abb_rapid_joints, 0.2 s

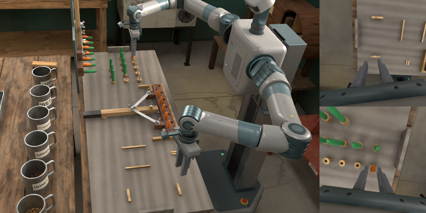R joints 80 73 -85 100 -93 87 -152, 542 -513 73, 0 0 -100, 0 -100 0, 30. L joints 116 75 -111 104 -83 91 -141, 517 513 181, 0 -1 -100, 19 -98 1, 34. Torso joints 742. Base. Camera 861 1321 1204, -21 -74 -64, -97 21 8
T_ROB_R: MoveAbsJ [80.3,72.9,-84.5,100.4,-93.5,86.8,-152.4], vmax, fine, tool0;
T_ROB_R: g_MoveTo 30.3;
T_ROB_L: MoveAbsJ [115.7,75.0,-111.4,104.4,-82.7,91.4,-140.8], vmax, fine, tool0;
T_ROB_L: g_MoveTo 34.1;
Set_torso [741.8];
Set_base [0.0,0.0,0.0];

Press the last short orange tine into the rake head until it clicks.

T_ROB_R: MoveAbsJ [79.0,72.9,-85.4,100.2,-94.3,84.6,-152.4], vmax, fine, tool0;
T_ROB_L: MoveAbsJ [115.6,75.0,-111.4,104.5,-82.7,91.3,-140.8], vmax, fine, tool0;
Set_base [0.1,0.1,0.0];
